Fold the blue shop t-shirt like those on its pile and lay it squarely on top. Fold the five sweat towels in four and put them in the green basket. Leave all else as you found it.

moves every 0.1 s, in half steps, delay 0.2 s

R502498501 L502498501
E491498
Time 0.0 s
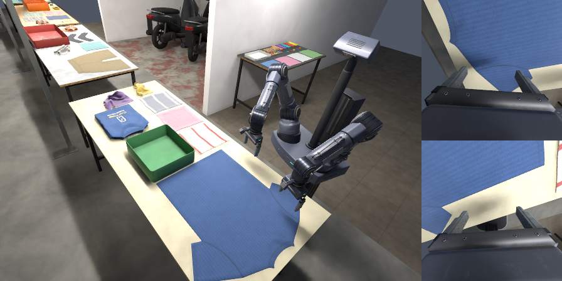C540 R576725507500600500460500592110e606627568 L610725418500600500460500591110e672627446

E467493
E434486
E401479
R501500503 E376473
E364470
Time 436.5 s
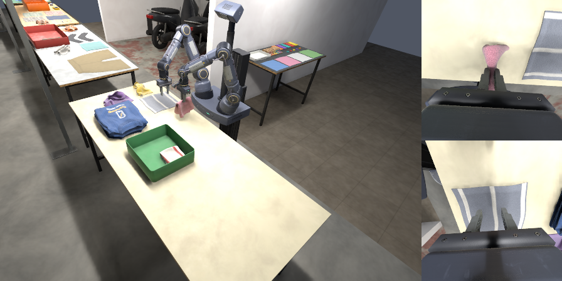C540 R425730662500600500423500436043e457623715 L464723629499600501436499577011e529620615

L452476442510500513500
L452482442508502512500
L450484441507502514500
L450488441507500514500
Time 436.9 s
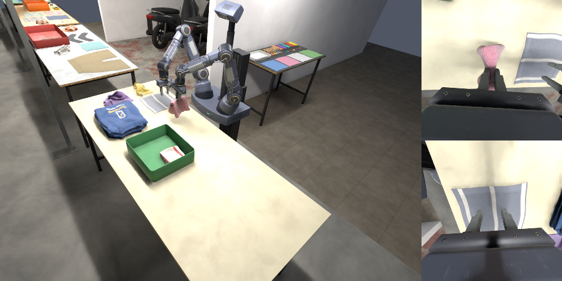C540 R425730662500600500423500436043e457623715 L454715616487599509437485576011e531621608

L451490439507500514500
L451494439510500513500
L450496441513502516500
L449496443514502517500
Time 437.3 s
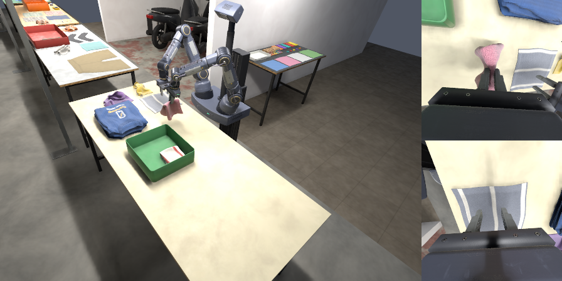C540 R425730662500600500423500436043e458623715 L444713605480597513439477576011e528624601

L450498444514502517500
L449498443514502517500
L447500441514502517500
L450500444514502517500
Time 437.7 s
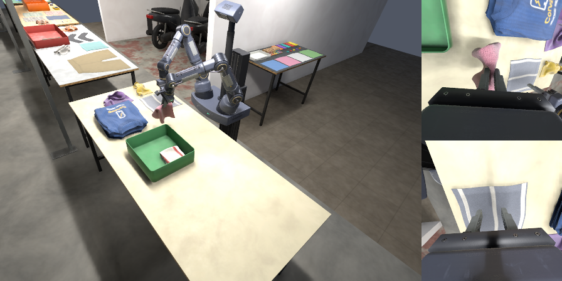C540 R425730662500600500423500436043e458623715 L433713593469592523444463574011e523630592

L452502442516502518500
L454504442516502518500
L460508439514502517500
L475516436513502513500
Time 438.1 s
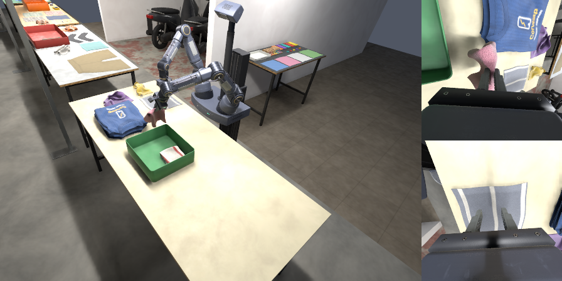C540 R425730662500600500423500436043e458623715 L421713578458584535451447569011e518639582

L494522438511500509500
L518524440509500505500
L540524442506500499500
L550528443503500497500
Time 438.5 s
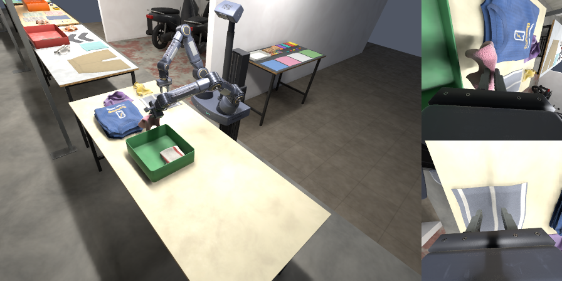C540 R425730662500600500423500436043e458623716 L417717565451577542457437564011e515651572

L547532448504500495500
L541536456504500495500
L532534464503500497500
L523526475503500497500
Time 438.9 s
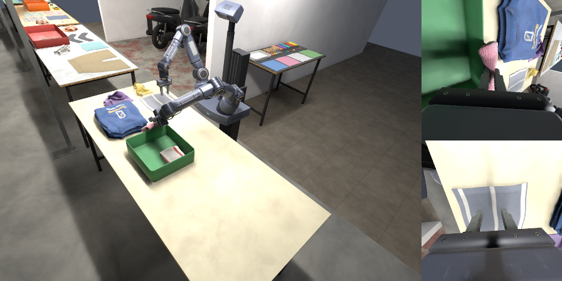C540 R425730662500600500423500436043e458623716 L426724553453576545455436562011e519656565

L514516486
L508508494
L504502498498500499500
hold
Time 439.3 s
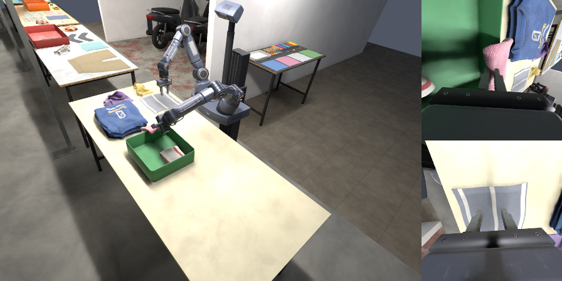C540 R425730662500600500423500436043e458623716 L430729548454576546455435561011e520660562

L500498503
hold
hold
hold
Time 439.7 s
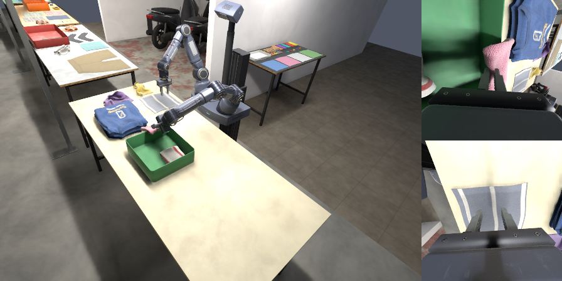C540 R425730662500600500423500436043e458623715 L431729548455577546454436562011e520660562

L502496501
hold
hold
hold
hold
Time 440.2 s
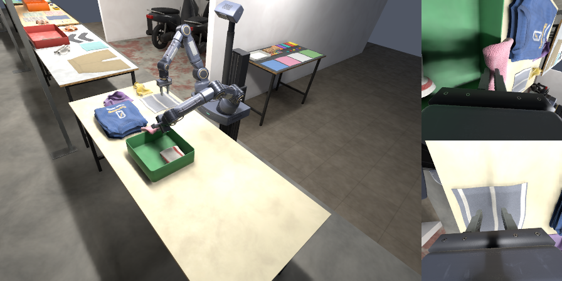C540 R425730662500600500423500436043e458623715 L430729548455577546454436562011e520660562

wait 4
L503500500
L505504497
L509508489500498500500
L513512485
L515514481501498498500
L516518480
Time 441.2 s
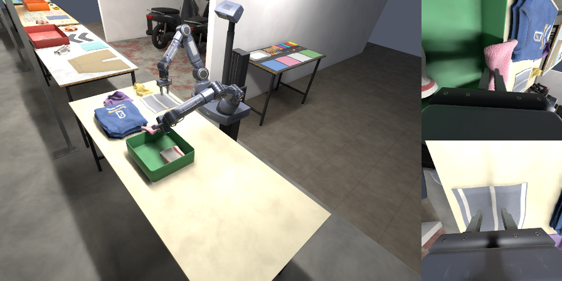C540 R425730662500600500423500436043e458623715 L431730547455577546454436561011e520660562

L515520479501498498500
L515522481501498498500
L515522481500498497500
L514524483500498497500
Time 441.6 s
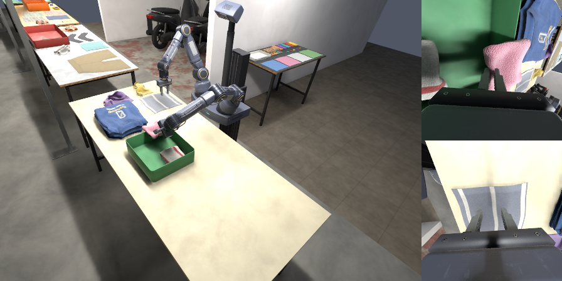C540 R425730662500600500423500436043e458623715 L434734542455576546452436560011e521663560

L513524485500498497500
L512526482
L512524482500498497500
L514524483
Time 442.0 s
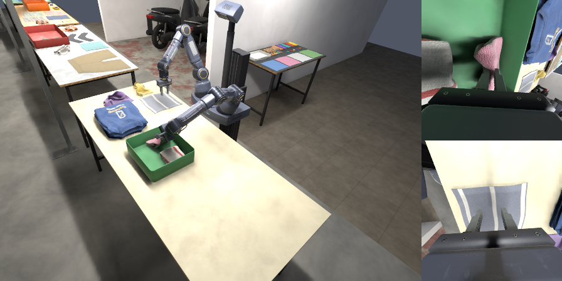C540 R425730662500600500423500436043e458623716 L437740538456578545450437560011e521667558

L514522483500496497500
L515524481
L515522481500498497500
L516520480498498499500
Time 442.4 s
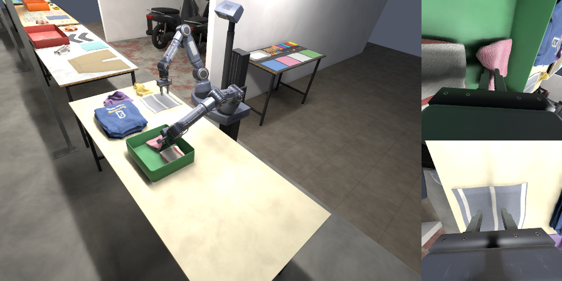C540 R425730662500600500423500436043e458623716 L440745534457578545448438559011e521670556

L515516481497496497500
L514514486
L512510489
L509506492
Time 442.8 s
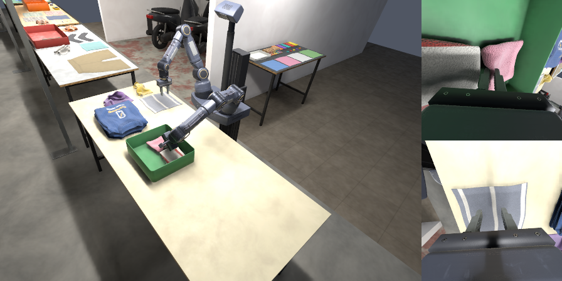C540 R425730662500600500423500436043e458623716 L443750530457579543446439558011e521673555

hold
hold
hold
L498492506498500499500
L494484511
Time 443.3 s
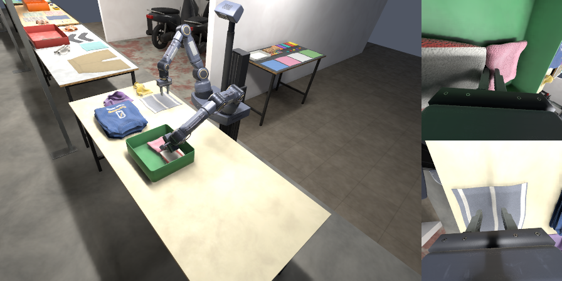C540 R425730662500600500423500436043e458623716 L444751529457580543446439558011e522675554

L490470518497502500500
L485458524499506502500
L483448527499508502500
L482440529498506499500
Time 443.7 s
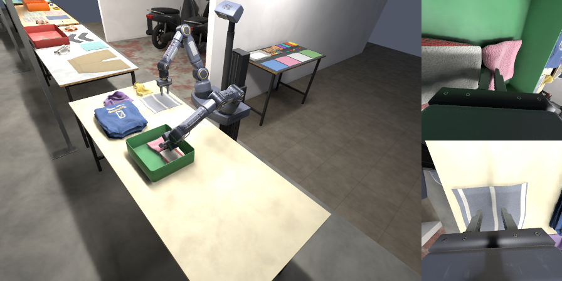C540 R425730662500600500423500436043e458623715 L443748530458580542446440559011e521672555

L484434529496506499500
L487434525494504501500
L489432522494502501500
L492432519493502499500
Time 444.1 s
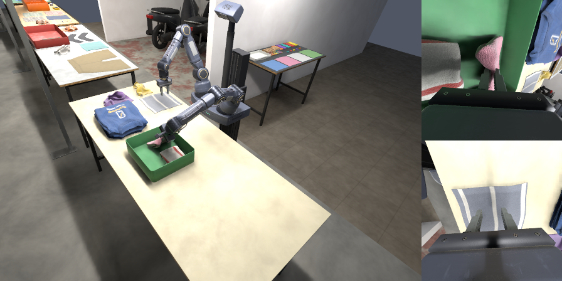C540 R425730662500600500423500436043e458623715 L439736536460581542449442563011e520665559

L494430516491500498500
L493430515490500500500
L492432516490500500500
L488436521490500500500
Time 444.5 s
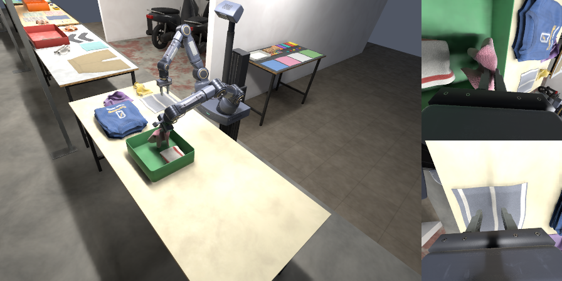C540 R425730662500600500423500436043e458623715 L436722540461584538449445567011e520656564

L480442530492500501500
L474450538492500501500
L468458546
L462468549494498501500
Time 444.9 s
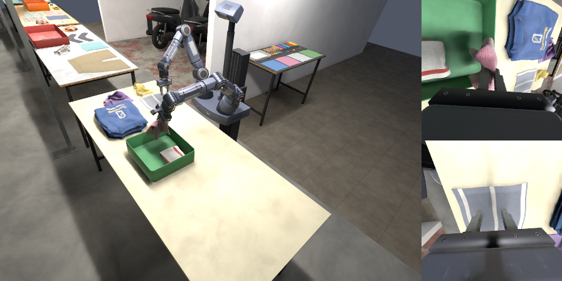C540 R425730662500600500423500436043e458623715 L433709544461586532449450570011e520649570

L460482552
L457492555497500500500
L457502555
L460506552499500502500
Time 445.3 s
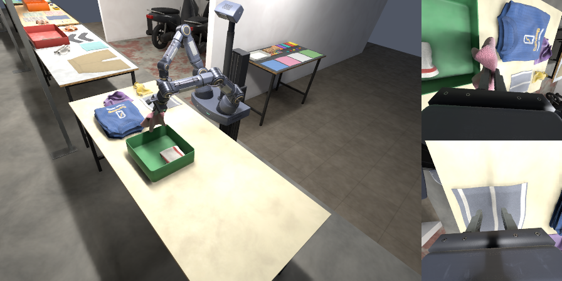C540 R425730662500600500423500436043e458623715 L425702554461587529448453572011e517645576

L463512548
L469514541
L479512529
L488508518
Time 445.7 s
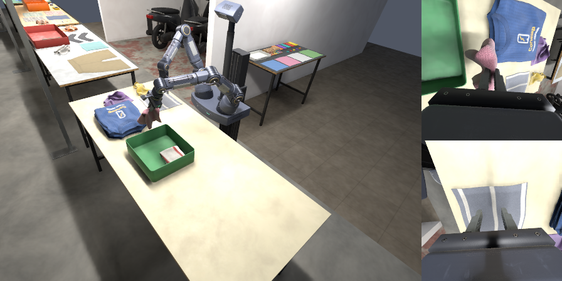C540 R425730662500600500423500436043e458623715 L416703565461588528448454572011e511646580

hold
hold
hold
hold
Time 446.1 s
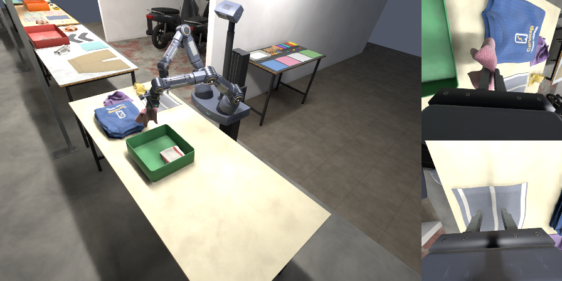C540 R425730662500600500423500436043e458623715 L412706569460587528448454572011e508647582

hold
hold
hold
hold
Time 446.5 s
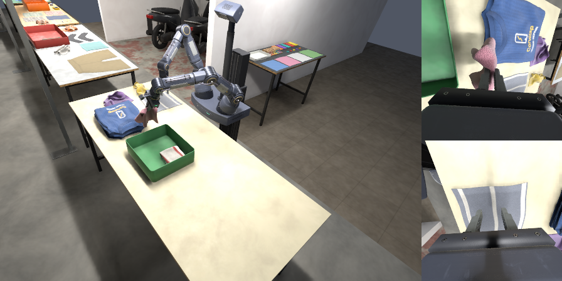C540 R425730662500600500423500436043e458623715 L412706569460587528448453572011e508647582

L504500501
hold
L503498500
hold
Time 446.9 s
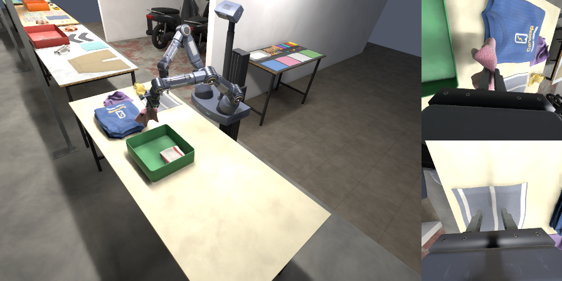C540 R425730662500600500423500436043e458623715 L412706569460587528448454572011e508647582

hold
hold
hold
hold
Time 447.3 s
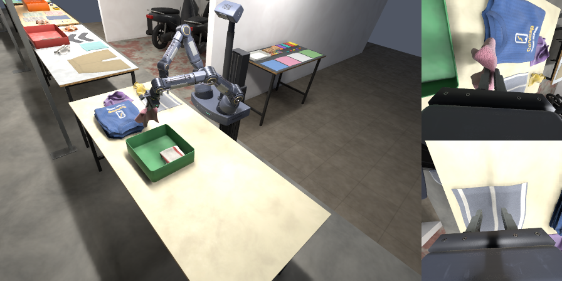C540 R425730662500600500423500436043e458623715 L412706569460587528448453572011e508647582

hold
hold
hold
hold
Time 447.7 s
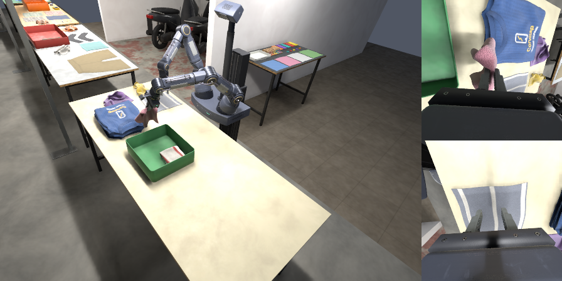C540 R425730662500600500423500436043e458623715 L412706569460587528448453572011e508647582

hold
hold
hold
L501502498
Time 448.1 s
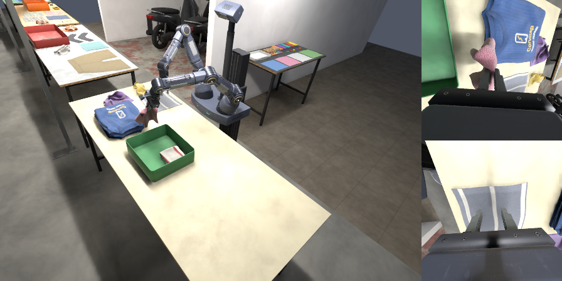C540 R425730662500600500423500436043e458623715 L412706569460587528448453572011e508647582

L497508497497500500500
L492516494494500501500
L488522490494498501500
L485530487492498501500
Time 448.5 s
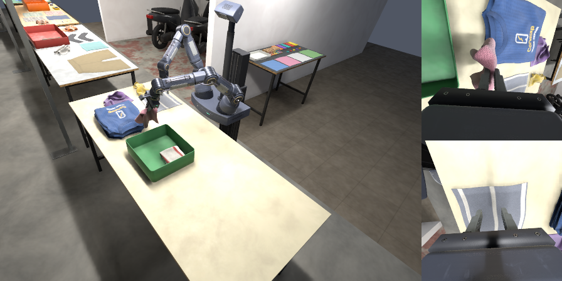C540 R425730662500600500423500436043e458623715 L412707569460588528448454572011e508648582

L486534486490500502500
L489538488490500502500
L495538488493498502500
L501538486496500505500
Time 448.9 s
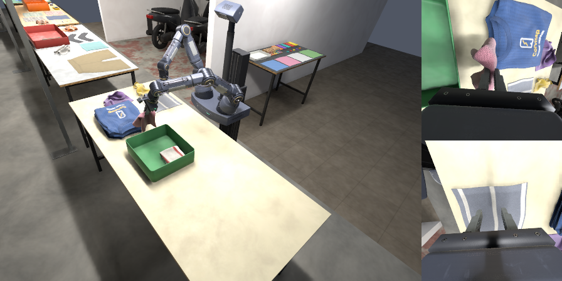C540 R425730662500600500423500436043e458623715 L409713566460589522448458574011e505651582

L511534480501500506500
L519526474503500505500
L524518473506502505500
L529512474510504503500
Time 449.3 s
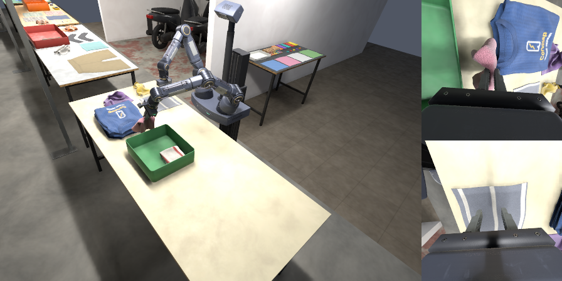C540 R425730662500600500423500436043e458623715 L408721563457588520449458575011e505653580

L530508473510502503500
L531508471512502502500
L532506474512502502500
L533506473512502502500
